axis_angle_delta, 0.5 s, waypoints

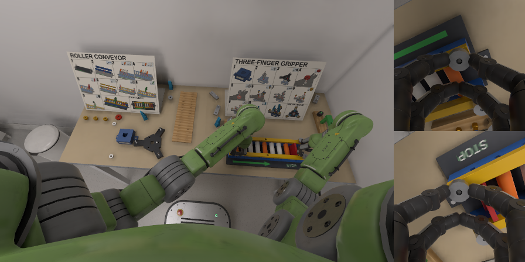R 407 -465 76, 0 0 -100, 42 91 0, 17, tips 18 -16 146, 18 17 146, -18 5 142, -18 -5 142. L 406 -144 75, 0 1 -100, 42 91 0, 17, tips 19 16 146, 18 -17 146, -18 -5 142, -18 5 142. Base. Camera 98 2 795, 47 4 -88, 8 -100 0

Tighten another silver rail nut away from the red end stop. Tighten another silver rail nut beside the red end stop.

right position: -1.0 -1.0 0.0; rotation: 0.00 0.00 -1.00 43.2; gripper: 0.2; thumb: 0.0 2.5 -1.3; index: 0.0 -3.7 -2.1; middle: 0.0 -2.3 -1.5; ring: 0.0 2.4 -1.5
left position: -1.6 -1.0 0.1; rotation: -0.01 0.00 -1.00 62.8; gripper: 0.2; thumb: 0.0 -2.6 -1.4; index: 0.0 3.7 -2.1; middle: 0.0 2.5 -1.6; ring: 0.0 -2.5 -1.6
base: 0.0 0.0 0.0
